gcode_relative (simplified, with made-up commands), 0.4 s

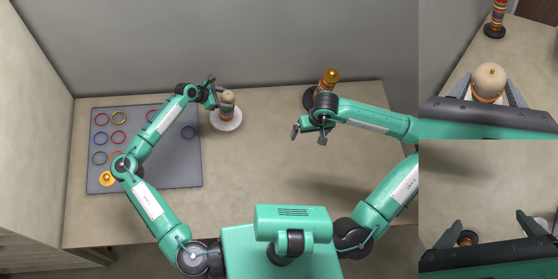R 451 -218 1071, 0 0 -100, 0 100 0, 110. L 717 32 942, 8 -81 -58, -100 -10 -1, 67. Base. Camera -56 220 2281, 41 -6 -91, -15 -99 0

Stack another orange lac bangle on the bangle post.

T2 G91 G1 X-0.4 Y0.1 Z-32.7 A0.0 B0.0 C0.0 S83.9
